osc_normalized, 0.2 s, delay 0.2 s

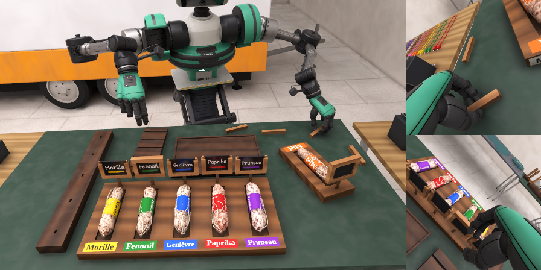R 526 -324 1049, 0 0 -100, 100 -2 0, 24, tips 15 27 124, 23 67 126, 6 66 125, -10 40 66, -22 39 60. L 496 347 835, 0 0 -100, -90 -43 0, 9, tips 15 -34 124, 24 -58 125, 6 -58 125, -10 -40 65, -22 -40 58. Base. Camera 1283 -312 1485, -80 18 -57, 26 96 -5

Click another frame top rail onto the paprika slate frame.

[0.000, 0.000, 0.000, 0.000, 0.000, 0.000, 0.50, 0.000, 0.000, 0.000, 0.000, 0.000, 0.000, 0.000, 0.000, 0.000, 0.000, 0.000, 0.000, 0.000, 0.000, 0.000, 0.000, 0.000, 0.000, 0.000, 0.000, 0.000, 1.00, 0.000, 0.000, 0.000, 0.000, 0.000, 0.000, 0.000, 0.000, 0.000, 0.001, 0.001, -0.016, -0.003, -0.002, -0.014, 0.000, 0.000, 0.000]
